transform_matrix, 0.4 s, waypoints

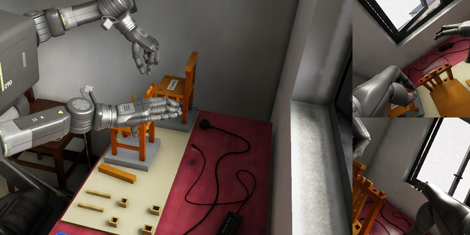R 594 -79 246, 49 48 -73, 72 24 65, 96, tips 15 -29 113, 21 122 113, 4 123 114, -13 123 111, -28 118 91. L 499 112 297, 6 -5 -100, -100 -4 -5, 0, tips 15 -35 125, 17 -54 126, 7 -43 73, -10 -41 64, -22 -39 58. Base. Camera 830 -885 841, -18 80 -57, 97 25 5
right matrix: -0.490 0.723 0.488 0.594 0.840 0.242 0.485 -0.079 0.232 0.647 -0.726 0.246; gripper: 0.096; thumb: 0.015 -0.029 0.113; index: 0.021 0.122 0.113; middle: 0.004 0.123 0.114; ring: -0.013 0.123 0.111; little: -0.028 0.118 0.091
left matrix: 0.038 -0.998 0.056 0.499 -0.998 -0.041 -0.047 0.112 0.049 -0.055 -0.997 0.297; gripper: 0.000; thumb: 0.015 -0.035 0.125; index: 0.017 -0.054 0.126; middle: 0.007 -0.043 0.073; ring: -0.010 -0.041 0.064; little: -0.022 -0.039 0.058
base: 0.000 0.000 0.000

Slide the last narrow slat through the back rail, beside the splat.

right matrix: -0.489 0.723 0.488 0.594 0.841 0.242 0.485 -0.078 0.233 0.647 -0.726 0.246; index: 0.021 0.122 0.114; ring: -0.013 0.124 0.111; little: -0.028 0.119 0.090
left matrix: -0.004 -0.999 0.042 0.447 -0.989 -0.002 -0.146 0.188 0.146 -0.042 -0.988 0.288; gripper: 0.009; thumb: 0.015 -0.030 0.125; index: 0.015 -0.064 0.126; middle: 0.007 -0.043 0.074; ring: -0.010 -0.040 0.066; little: -0.022 -0.039 0.059
